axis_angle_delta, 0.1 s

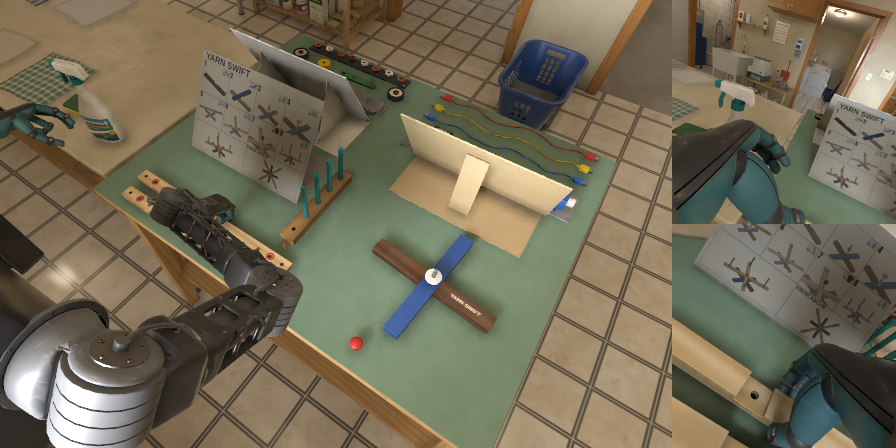R 479 87 816, -1 1 -100, 99 -10 -1, 30, tips 15 24 124, 23 70 125, 6 70 125, -10 40 63. L 416 462 1032, 39 -67 -64, -87 -50 -1, 52, tips 15 -13 125, 24 -80 126, 6 -80 125, -10 -40 66. Base. Camera 60 -511 1751, 50 28 -82, 48 -87 0

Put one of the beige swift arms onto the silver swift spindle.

right position: 0.0 0.0 0.5; gripper: 1.5; thumb: 0.3 3.4 -1.3; index: -0.2 -1.8 -0.5; middle: -0.1 -1.8 -0.7; ring: 0.0 0.0 -0.2
left position: 0.0 0.0 0.0; gripper: 5.2; thumb: 0.0 0.0 0.0; index: 0.0 0.0 0.0; middle: 0.0 0.0 0.0; ring: 0.0 0.0 0.0
base: 0.0 0.0 0.0
